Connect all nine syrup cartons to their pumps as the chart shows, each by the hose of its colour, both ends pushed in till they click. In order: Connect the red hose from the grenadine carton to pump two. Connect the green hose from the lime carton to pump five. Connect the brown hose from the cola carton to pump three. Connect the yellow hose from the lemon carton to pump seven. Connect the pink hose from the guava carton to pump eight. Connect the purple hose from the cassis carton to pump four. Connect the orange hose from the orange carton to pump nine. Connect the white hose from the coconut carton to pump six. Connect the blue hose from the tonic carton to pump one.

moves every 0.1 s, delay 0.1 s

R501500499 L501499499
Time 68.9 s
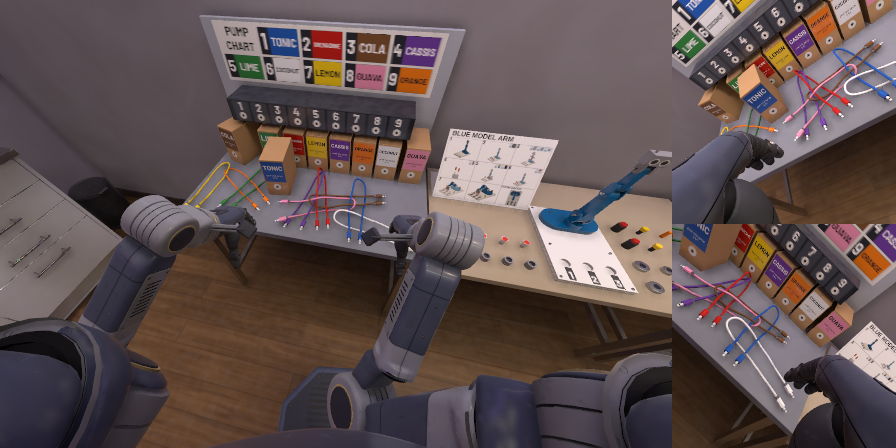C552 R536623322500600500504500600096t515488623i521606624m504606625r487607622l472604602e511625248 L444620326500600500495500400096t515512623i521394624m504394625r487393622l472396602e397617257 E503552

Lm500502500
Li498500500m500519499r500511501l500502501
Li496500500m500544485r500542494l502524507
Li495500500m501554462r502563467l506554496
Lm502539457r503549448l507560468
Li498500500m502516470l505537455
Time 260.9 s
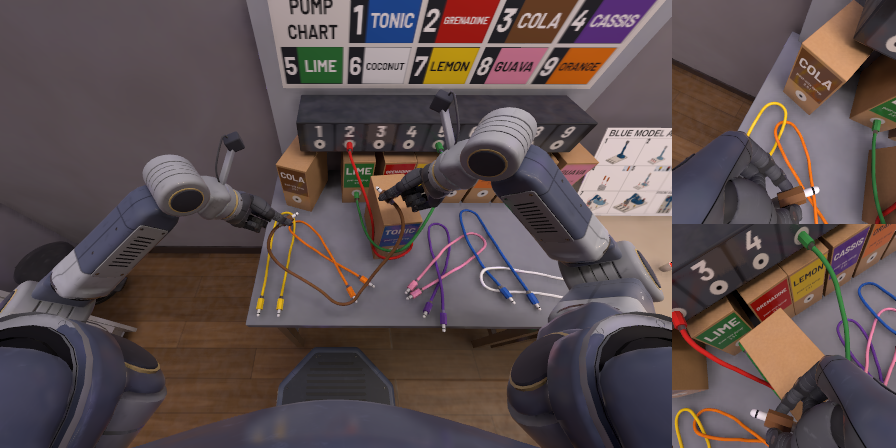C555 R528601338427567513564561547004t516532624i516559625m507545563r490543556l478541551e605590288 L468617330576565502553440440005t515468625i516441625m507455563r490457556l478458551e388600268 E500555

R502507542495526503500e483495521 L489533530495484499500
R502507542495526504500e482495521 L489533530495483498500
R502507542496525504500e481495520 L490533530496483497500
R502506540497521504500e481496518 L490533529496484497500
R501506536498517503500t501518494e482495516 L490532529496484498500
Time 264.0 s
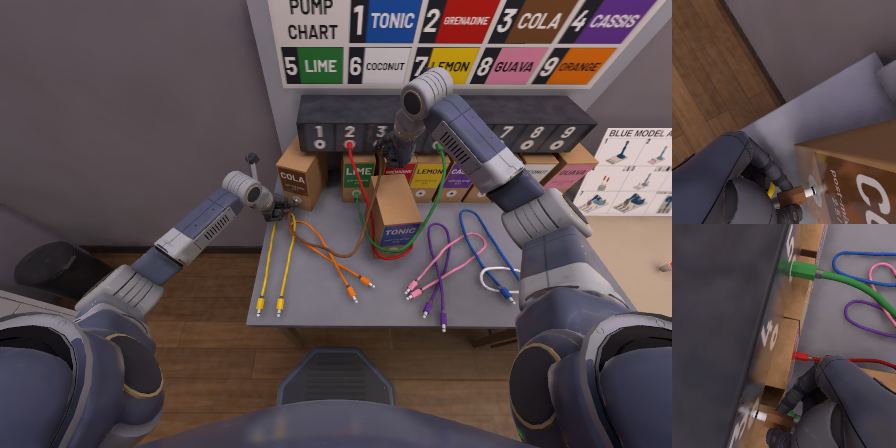C555 R530608382440564549571570495004t515532624i516559625m507545563r490543556l478541551e588585304 L463653370573559534567429478005t515468625i516441625m507455563r490457556l478458551e403610279 E500555

hold
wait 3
R500499500
hold
R501499500
hold
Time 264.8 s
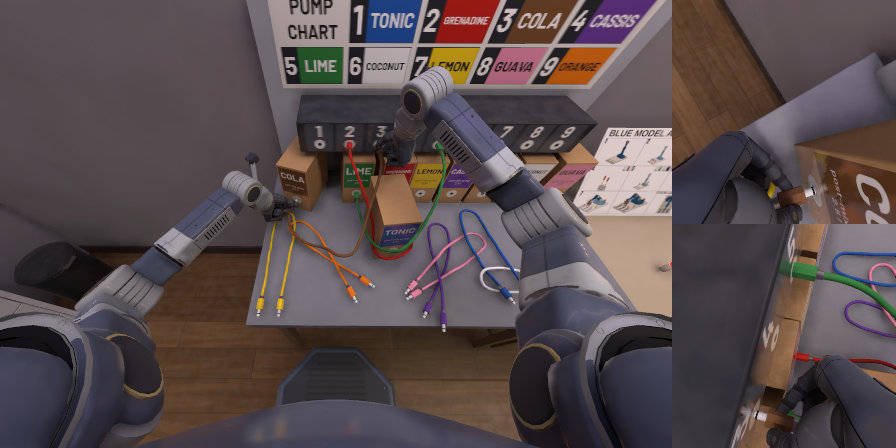C555 R530608383440564549571570495004t515532624i516559625m507545563r490543556l478541551e588584305 L462653370573559534567429478005t516468625i516441625m507455563r490457556l478458551e403610279 E500555

hold
hold
R500499503499501500500t503521493i504478491
R499499506498502500500i504478490
R499499508
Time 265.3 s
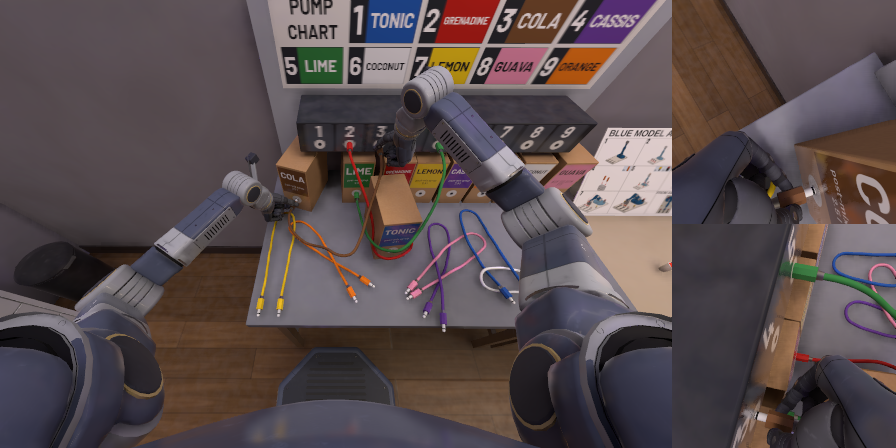C555 R531608383441564549571570494004t514533624i516559625m507545563r490543556l478541551e587584305 L462653370573559534567429478005t516468625i516441625m507455563r490457556l478458551e403610280 E500555

R499498509499501500500t505520493i502477490
Ri499477489
Rt508520493i502477490
hold
hold
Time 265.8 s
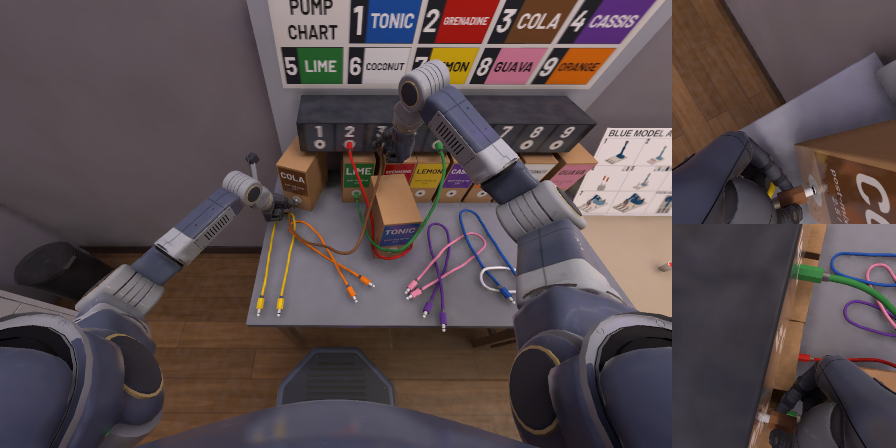C555 R530607386442566548571570491004t512533624i517559625m507545563r490543556l478541551e585583307 L463653370573559534567429478005t516468625i516441625m507455563r490457556l478458551e403610280 E500555

hold
Rt509522492i504478490 L501499502
L502499505499499501500t503473489i505525488
R500500502 L504499507497497501500t504469486i506529485
L505498509496496501500t505468486i506531485
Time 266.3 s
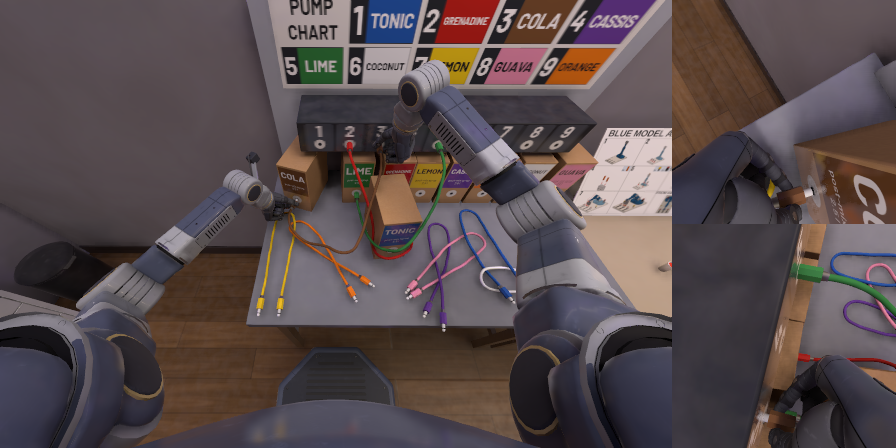C555 R530607386442566548571570491003t514534624i520559626m507545563r490543556l478541551e585583307 L463653371572560534568430480004t514467624i516441625m507455563r490457556l478458551e404609283 E500555

Rt508520493i500476489 L505498510497497501500t506469486i506532484
L505498510499498501500
L505498512
Rt509521492i503478490 L506498514500499500500
L507498515t508470487
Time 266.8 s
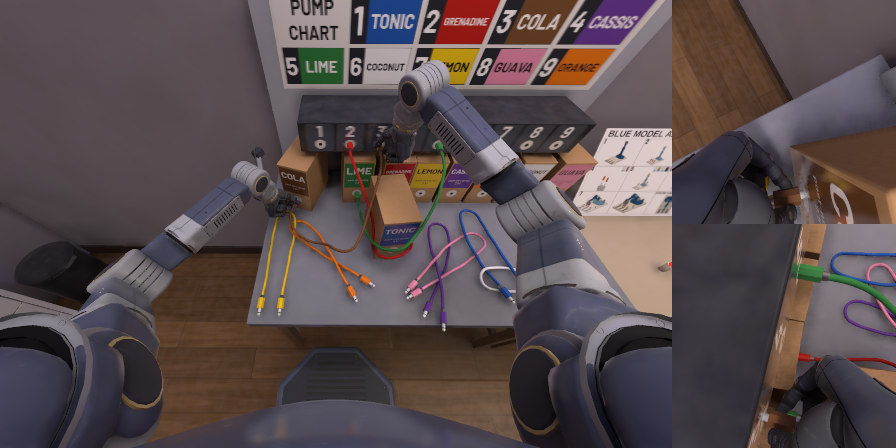C555 R531607386442565548571570491004t514533624i516559625m507545563r490543556l478541551e585583308 L464653375570563534570430486002t510465623i516440626m507455563r490457556l478458551e407607288 E500555

L507498514501499500500
Ri498475489 L506498513500499500500
L506498512499498501500
Rt509521493 L506497511498497501500
Rt511522492i503478490 L506497510498496501500
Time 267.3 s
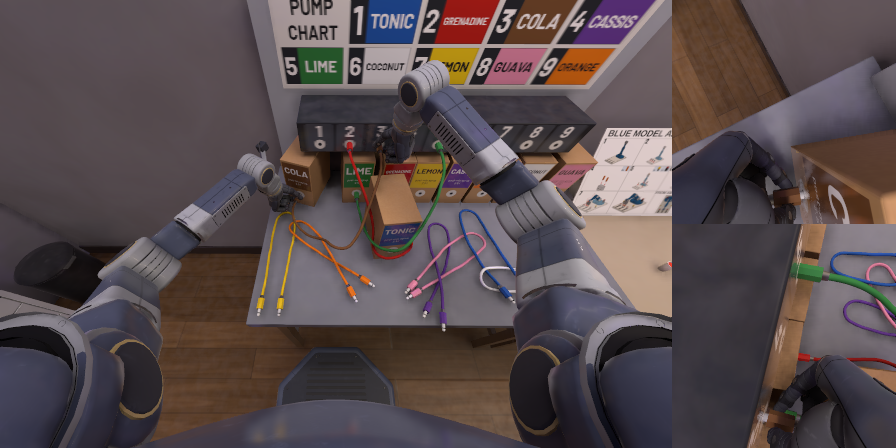C555 R530607386442565548571570491004t514533624i517559625m507545563r490543556l478541551e585583307 L466653380568564535571430490002t510465623i516440626m507455563r490457556l478458551e410604292 E500555

L507497512498496501500
Ri504479491 L507496512499497501500
L506496510500498501500
hold
hold
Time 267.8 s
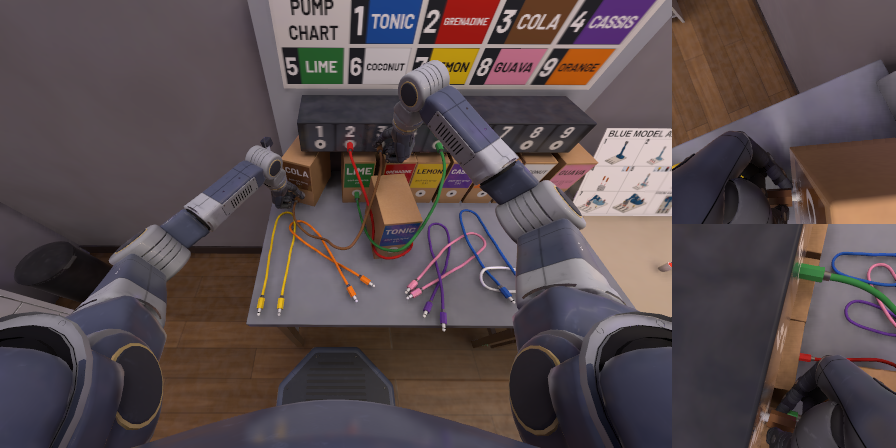C555 R531607386442565548571570492004t515533624i516559625m507545563r490543556l478541551e585583308 L467652382565568535573432499000t503462622i516440626m507455563r490457556l478458551e414601297 E500555

hold
R501500499t507517495i502484494 L504497505t511480493i504526489
R501500496501501500500t502506498i500494498 L502497502503501499500t504493498i501509497
R501500491504502500500t500499500i500501500 L500498498505502498500t500501500i500499500e491503493
R502499486508503500500t500498500i500502500 L498499492507503498500t500502500i499498500
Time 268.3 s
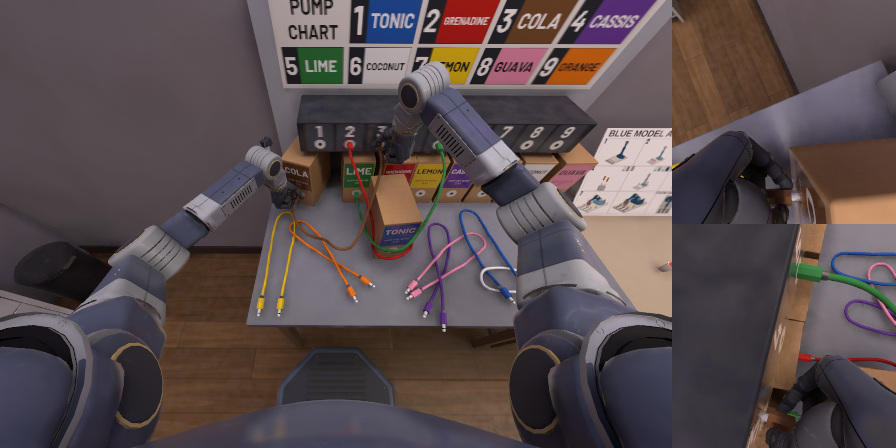C555 R530607385442564550571570492005t516532624i516559625m507545563r490543556l478541551e586583306 L467652381565567535573431497001t502463621i516438626m507455563r490457556l478458551e414602296 E500555

R502498483511503500500t499497500i500503500e515512487 L495500486509504497500t501503500i500498499
R501498484511503500500t500497500i500504500e514510487 L494500483510505497500t500504500i499497499
R500498489507502500500 L493500483509505497500t506507501i499496499m500502503r500502503l500501504
Rt500499500i500503500m500499504r500499504l500500502 L494501487508505497500t509506502i499498500m500503505r500502506l500501503
Rr500499503l500499503 L497502493505503498500t509504502m500501507r500501504l501502506
